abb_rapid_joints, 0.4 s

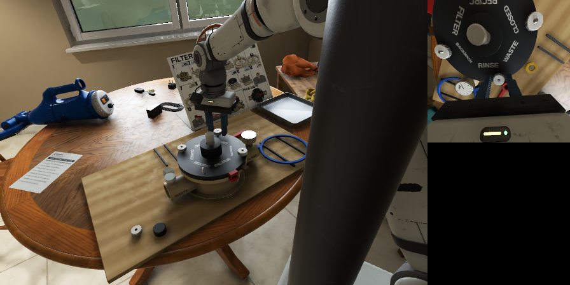R joints -66 30 88 0 62 -124, 295 526 130, 0 0 -100, -18 98 1, 34. Torso joints 355. Base. Camera -214 145 529, 64 51 -57, 56 -82 -10
MoveAbsJ [-65.8,29.7,88.4,0.3,61.8,-124.5], vmax, fine, tool0;
g_MoveTo 33.5;
Set_torso [355.0];
Set_base [0.0,0.0,0.0];

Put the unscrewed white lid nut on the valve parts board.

MoveAbsJ [-65.7,29.6,88.6,0.6,61.4,-73.4], vmax, fine, tool0;
